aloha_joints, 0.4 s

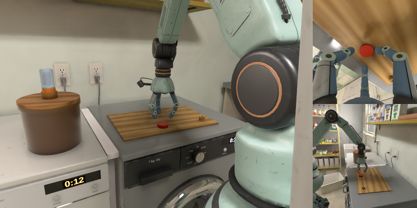R joints 32 27 107 7 39 60, 387 -256 66, 0 0 -100, -13 -99 0, 58, tips 0 -37 147, 32 18 147, -32 18 147. Torso joints 279. Base. Camera -49 359 328, 58 -77 -28, -79 -61 2
[0.566, 0.479, 1.876, 0.115, 0.680, 1.048, 0.41, 0.000, -0.037, 0.147, 0.032, 0.018, 0.147, -0.032, 0.018, 0.147, 0.279, 0.000, 0.000, 0.000]

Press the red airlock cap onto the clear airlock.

[0.573, 0.502, 1.880, 0.113, 0.649, 1.041, 0.41, 0.000, -0.037, 0.147, 0.033, 0.018, 0.147, -0.032, 0.018, 0.147, 0.279, 0.000, 0.000, 0.000]
